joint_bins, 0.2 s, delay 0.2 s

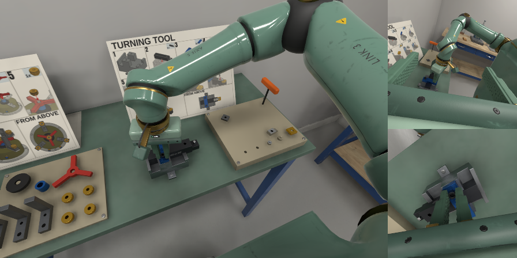R joints 106 18 -112 106 -109 82 -101, 408 -45 66, 0 0 -100, 29 96 0, 12. L joints 34 56 1 113 -65 86 -65, 393 228 355, 5 -100 -7, -99 -5 12, 110. Torso joints 364. Base. Head -21 50. Camera 128 -28 487, 60 -23 -76, -36 -93 0

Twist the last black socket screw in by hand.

122 130 134 129 119 136 210 0 128 128 128 128 128 128 128 255 128 128 128 128 128 128
